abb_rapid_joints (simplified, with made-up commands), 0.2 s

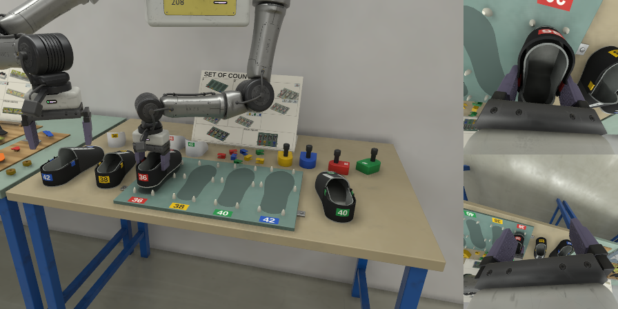R joints 22 57 -34 114 59 -95 38, 416 -359 265, 0 0 -100, 0 -100 0, 94. L joints 14 -7 -84 85 14 -94 55, 172 -168 82, -1 0 -100, -49 -87 0, 68. Torso joints 542. Base. Camera 1185 -203 538, -89 24 -39, 26 97 2
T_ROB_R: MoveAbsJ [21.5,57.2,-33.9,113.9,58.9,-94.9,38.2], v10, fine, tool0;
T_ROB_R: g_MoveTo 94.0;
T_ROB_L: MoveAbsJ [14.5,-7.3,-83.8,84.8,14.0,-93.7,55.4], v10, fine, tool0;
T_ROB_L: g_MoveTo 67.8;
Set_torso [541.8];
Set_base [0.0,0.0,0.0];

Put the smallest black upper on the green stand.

T_ROB_L: MoveAbsJ [14.5,-7.6,-84.1,83.6,13.4,-92.5,55.5], v30, fine, tool0;
T_ROB_L: g_MoveTo 57.8;
Set_base [0.0,0.1,0.0];
